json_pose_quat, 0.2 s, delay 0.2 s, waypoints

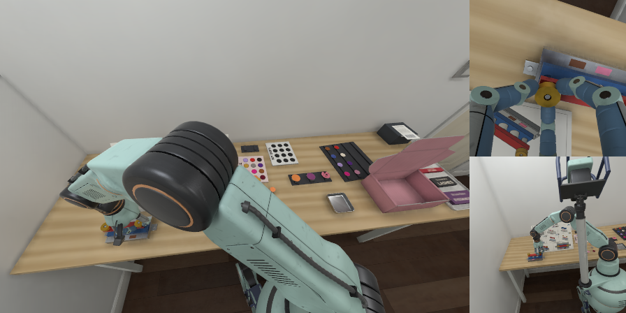R 335 454 72, 0 0 -100, 46 89 0, 24, tips 0 -20 146, 18 9 146, -17 10 146. Base. Camera 50 185 659, 61 -21 -77, -33 -95 0
{"arm": {"position": [0.335, 0.454, 0.072], "rotation": [0.000, -0.234, -0.972, -0.002], "gripper": 0.024, "thumb": [0.000, -0.020, 0.146], "index": [0.018, 0.009, 0.146], "middle": [-0.017, 0.010, 0.146]}, "base": [0.000, 0.000, 0.000]}

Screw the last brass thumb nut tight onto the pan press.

{"arm": {"position": [0.334, 0.455, 0.073], "rotation": [-0.001, -0.581, -0.814, -0.002], "gripper": 0.009, "thumb": [0.000, -0.012, 0.142], "index": [0.004, 0.004, 0.140], "middle": [-0.005, 0.002, 0.140]}}
